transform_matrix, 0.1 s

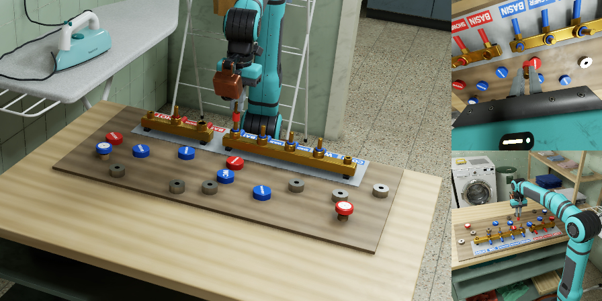R 603 180 169, 0 1 -100, -16 99 1, 10. Base. Camera 2171 1005 1004, -77 -42 -48, -50 86 6
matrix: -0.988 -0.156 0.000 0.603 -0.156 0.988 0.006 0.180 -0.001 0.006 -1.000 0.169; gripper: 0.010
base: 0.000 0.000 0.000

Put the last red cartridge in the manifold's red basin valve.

matrix: -0.988 -0.156 0.001 0.593 -0.156 0.988 -0.001 0.113 -0.001 -0.001 -1.000 0.160; gripper: 0.000
